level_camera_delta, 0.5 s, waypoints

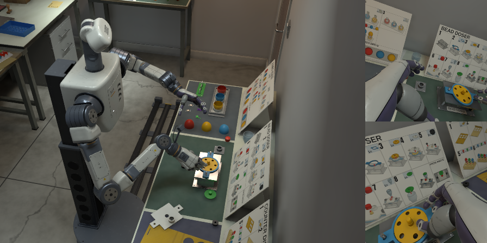R 113 1279 1225, 62 69 38, 56 -5 -83, 14, tips 15 26 124, 15 68 126, 6 43 74, -10 40 66, -21 39 59. L 69 1192 1485, 14 59 -79, -98 0 -18, 96, tips 15 19 120, 21 -113 120, 4 -113 121, -13 -113 118, -28 -111 98. Base. Camera 1405, 1 64 77, 100 -2 0

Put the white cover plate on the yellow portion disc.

R498500498500498501499t500500500i500500500m500500500r500500500l500500500 L500500500500500500500t500500500i500500500m500500500l500499500 B500500500
